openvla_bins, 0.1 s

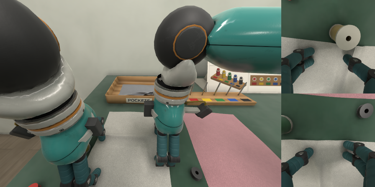R 51 130 249, -1 85 52, 1 52 -85, 57, tips 0 -38 146, 12 37 147, -12 36 146. L -105 141 223, 1 76 65, -1 -65 76, 55, tips 0 38 146, 12 -34 146, -12 -35 146. Base. Head 3 32. Camera 260, 0 -85 -53

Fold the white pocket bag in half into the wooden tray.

128 128 128 128 128 128 115 128 128 127 128 128 128 128 128 128 128 130 126 128 128 128 119 128 128 128 128 128 128 128 128 128 128 128 128 128 128
